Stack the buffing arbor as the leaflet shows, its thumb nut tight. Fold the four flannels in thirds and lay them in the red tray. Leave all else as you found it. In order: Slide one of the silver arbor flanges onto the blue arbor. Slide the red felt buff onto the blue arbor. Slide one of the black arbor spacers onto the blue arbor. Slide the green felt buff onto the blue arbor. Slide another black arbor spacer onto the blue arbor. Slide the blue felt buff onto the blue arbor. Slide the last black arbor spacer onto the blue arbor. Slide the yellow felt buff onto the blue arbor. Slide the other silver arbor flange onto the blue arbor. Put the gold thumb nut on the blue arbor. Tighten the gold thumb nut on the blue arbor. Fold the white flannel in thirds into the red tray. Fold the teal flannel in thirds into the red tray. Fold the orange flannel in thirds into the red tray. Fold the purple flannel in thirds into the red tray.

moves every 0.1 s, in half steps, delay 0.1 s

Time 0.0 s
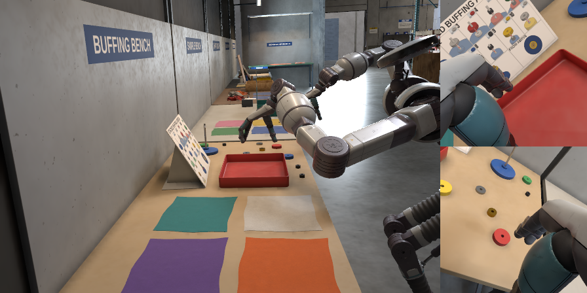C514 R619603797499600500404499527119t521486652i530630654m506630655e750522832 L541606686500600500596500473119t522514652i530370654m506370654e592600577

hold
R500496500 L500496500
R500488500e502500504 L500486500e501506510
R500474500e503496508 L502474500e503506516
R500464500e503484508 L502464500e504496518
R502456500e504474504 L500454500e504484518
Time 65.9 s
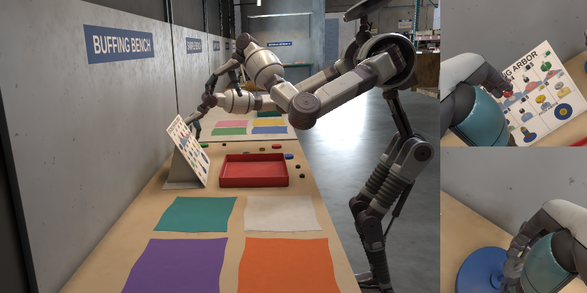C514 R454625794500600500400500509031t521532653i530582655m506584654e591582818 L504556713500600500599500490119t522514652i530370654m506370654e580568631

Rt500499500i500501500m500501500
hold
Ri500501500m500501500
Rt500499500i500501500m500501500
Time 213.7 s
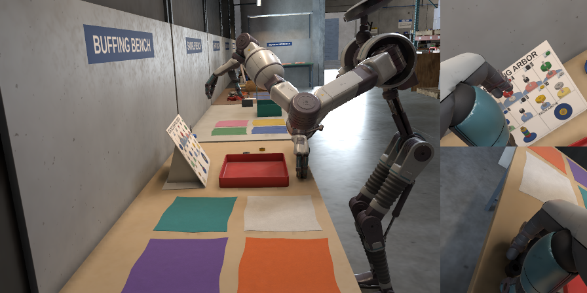C514 R587643670500600499473499404026t521534653i530580655m506581655e619620802 L504556713500600500599500490119t522514652i530370654m506370654e580568631

Rt500505500i500494500m500494500
Rt500505500i500494500m500494500
Rt500501500i500495500m500498500
Rt500504499i500497499m500499499
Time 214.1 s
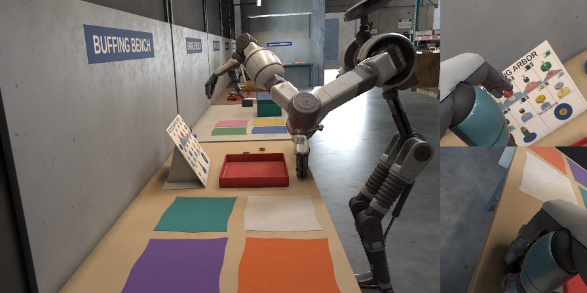C514 R587643670500600499473499404016t522538654i530574655m506575655e619620802 L504556713500600500599500490119t522514652i530370654m506370654e580568631

Rt500508497i500496498m500498498
Ri500497498
Rt501508498i499496499m500497499
Rm500496499
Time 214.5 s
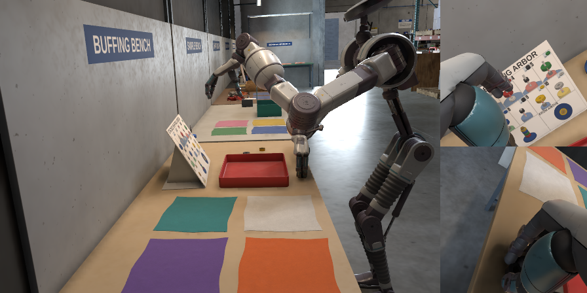C514 R587643670500600499473499404015t521539653i530573655m506576654e619620802 L504556713500600500599500490119t522514652i530370654m506370654e580568631

hold
hold
hold
R500498500
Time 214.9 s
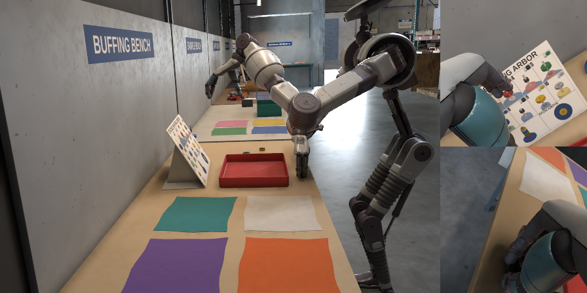C514 R587643670500600499473499404015t522539653i530573655m506575655e619620802 L504556713500600500599500490119t522514652i530370654m506370654e580568631

R500494500
R498488500
R500486500
R500484500
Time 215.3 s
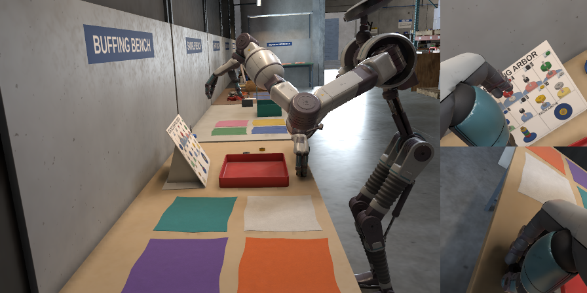C514 R586642670500600499473499404015t522539653i530573655m506575655e619620802 L504556713500600500599500490119t522514652i530370654m506370654e580568631

R500486500
R500490500
hold
hold
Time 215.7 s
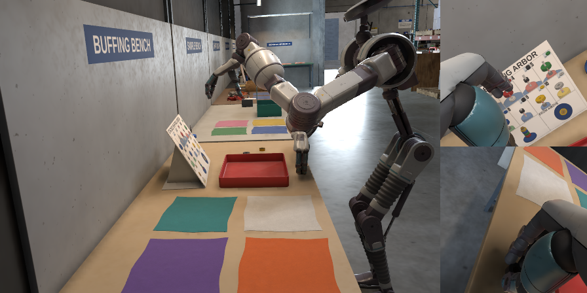C514 R587639670500600499473499404015t522539653i530573655m506575655e618619801 L504556713500600500599500490119t522514652i530370654m506370654e580568631

hold
R500484502t499507498i500495498
R502466502
R502444504
R501428506
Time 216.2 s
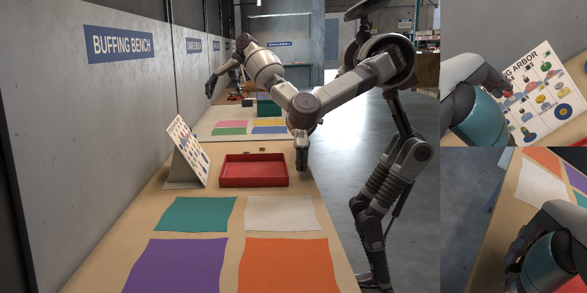C514 R587635671500600499473499404015t521539653i530572655m506575655e617618801 L504556713500600500599500490119t522514652i530370654m506370654e580567631

R499408510
R501398514500504500500
R495400530500512500500
R488410549500522500500t501509498
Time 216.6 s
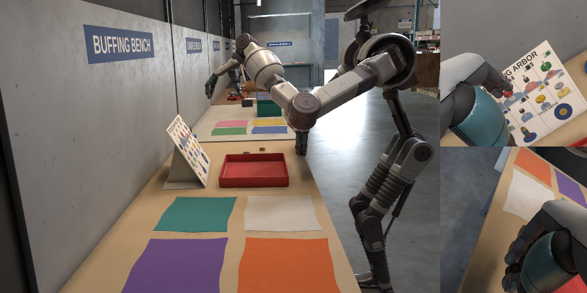C514 R587613674500600499470499405015t521539653i530572654m506575655e609612800 L504556713500600500599500490119t522514652i530370654m506370654e580568631

R476432572500526500500t501510498i500495499
R468452588500528500500i500495498m501496498
R464472597502528500500i500494498
R461482601502528500500
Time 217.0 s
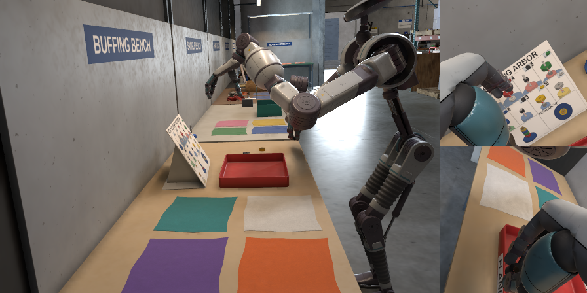C514 R581602691499600498452498412014t521539653i530572654m506575655e609609810 L504556713500600500599500490119t522514652i530370654m506370654e580568631

R461488601500528500500t501510497
R461490601500528500500
R461490601500526500500
R459488601500526500500
